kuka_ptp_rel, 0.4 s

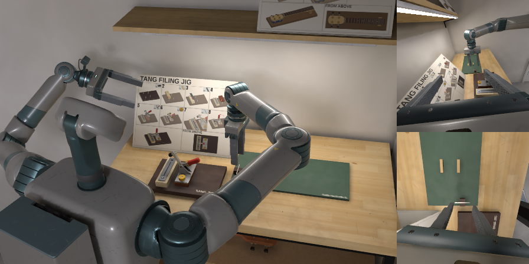R joints 93 16 -91 75 -87 91 141, 693 -46 91, 0 0 -100, -99 -15 0, 59. L joints 43 63 -12 105 118 -68 141, 609 326 304, 42 -84 -34, -90 -42 -8, 128. Torso joints 690. Base. Camera -518 -696 1114, 69 47 -55, 53 -85 -6

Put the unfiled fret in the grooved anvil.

R: PTP_REL {A1 -1.54, A2 0.21, A3 -0.53, A4 0.28, A5 -1.36, A6 -1.63, A7 -6.19}
R: GRIP(69.6)
